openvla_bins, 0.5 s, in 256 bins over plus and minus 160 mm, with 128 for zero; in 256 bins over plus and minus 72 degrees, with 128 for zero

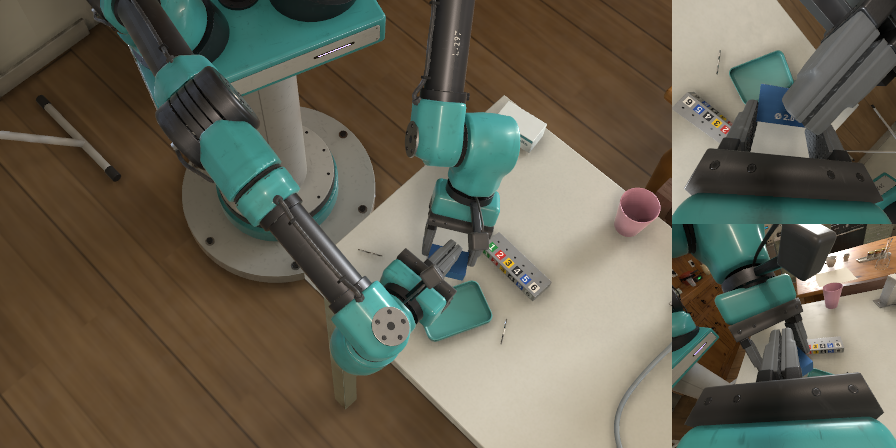R 165 44 1271, 67 -62 40, 74 63 -25, 1. L 173 36 1327, -18 78 60, -97 -23 0, 60. Camera 1350, -3 -43 -90

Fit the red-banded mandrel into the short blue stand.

127 132 136 128 128 128 0 128 128 128 128 128 128 135
